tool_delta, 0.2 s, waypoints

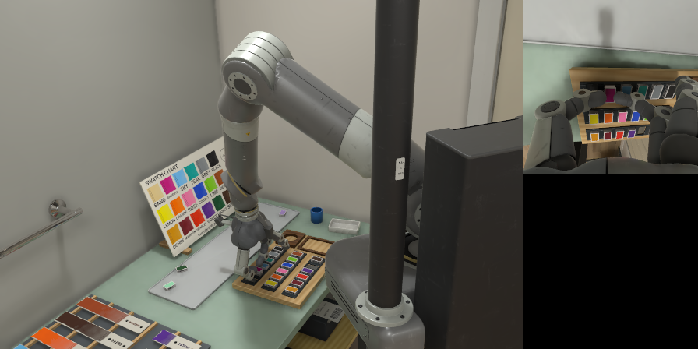R -63 808 1168, 6 99 11, 50 -12 85, 11, tips 0 -19 158, 30 111 168, 0 15 161, -30 111 167. Base. Camera 843, -3 41 91, 100 6 0

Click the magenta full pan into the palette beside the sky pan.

R500499506500500500489t500512494i500495503m500480487r500494503
